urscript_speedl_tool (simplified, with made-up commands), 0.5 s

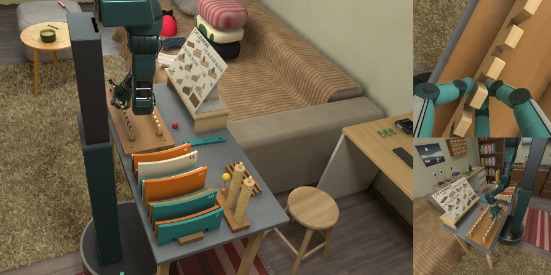R -307 1179 1520, -10 96 25, 92 0 39, 5, tips 0 -20 151, 5 3 152, -6 3 152. Base. Camera 2014, 8 66 75, 99 -11 0

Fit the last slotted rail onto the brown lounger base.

speedl(in_tool([-0.007, -0.001, 0.027, 0.00, -0.01, 0.00]), a=5)
rq_move(232)
set_thumb([0.000, 0.000, 0.000])
set_index([0.000, 0.000, 0.000])
set_middle([0.000, 0.000, 0.000])
set_base([0.000, 0.000, 0.000])
